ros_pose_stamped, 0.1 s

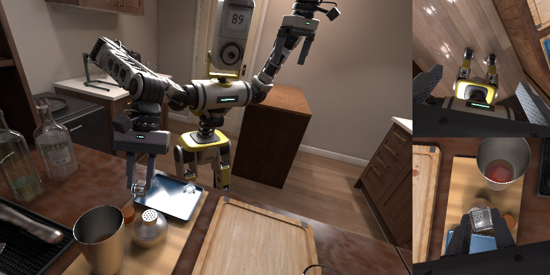R 457 -464 1146, 37 -20 -91, -47 -88 0, 29. L 338 50 1403, 0 0 -100, 0 -100 0, 110. Base. Camera 806 -524 1465, -74 46 -48, 47 87 11
right_pose: {position: {x: 0.4571, y: -0.4640, z: 1.1457}, orientation: {x: 0.947, y: -0.235, z: 0.211, w: 0.053}}
right_gripper: {position: 0.0289}
left_pose: {position: {x: 0.3382, y: 0.0499, z: 1.4032}, orientation: {x: 1.000, y: 0.001, z: 0.000, w: 0.001}}
left_gripper: {position: 0.1100}
base: {forward: 0.0000, left: 0.0000, turn_left: 0.000}

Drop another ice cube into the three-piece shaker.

right_pose: {position: {x: 0.4832, y: -0.5036, z: 1.1629}, orientation: {x: 0.937, y: -0.254, z: 0.230, w: 0.065}}
right_gripper: {position: 0.0000}
left_pose: {position: {x: 0.3378, y: 0.0497, z: 1.4031}, orientation: {x: 1.000, y: 0.001, z: 0.000, w: 0.001}}
base: {forward: -0.0002, left: 0.0000, turn_left: 0.000}
